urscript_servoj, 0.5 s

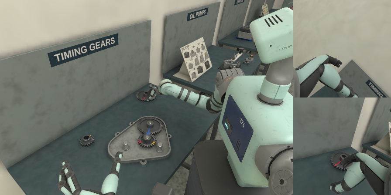R joints -11 33 27 106 28 -82 115, 348 -612 88, 56 -3 -83, -8 -100 -1, 56, tips 13 5 104, 20 74 106, 5 74 105. L joints 23 94 -11 122 106 -5 87, 463 238 496, 25 -97 3, -97 -25 1, 81, tips 13 10 103, 18 -89 104, 3 -89 105. Torso joints 357. Camera 366 483 805, 0 -83 -55, -100 -1 2
servoj([-0.1834, 0.5684, 0.4668, 1.8444, 0.4920, -1.4394, 2.0102]) # right
rq_move(77) # right
set_thumb([0.013, 0.005, 0.104]) # right
set_index([0.020, 0.074, 0.106]) # right
set_middle([0.005, 0.074, 0.105]) # right
servoj([0.4065, 1.6457, -0.1981, 2.1279, 1.8458, -0.0801, 1.5200]) # left
rq_move(0) # left
set_thumb([0.013, 0.010, 0.103]) # left
set_index([0.018, -0.089, 0.104]) # left
set_middle([0.003, -0.089, 0.105]) # left
set_torso([0.357])

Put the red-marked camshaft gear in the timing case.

servoj([0.0254, 0.5396, 0.5214, 1.6233, 0.2896, -1.6033, 2.2606]) # right
set_thumb([0.013, 0.004, 0.104]) # right
servoj([0.4074, 1.6455, -0.1975, 2.1276, 1.8466, -0.0813, 1.5204]) # left
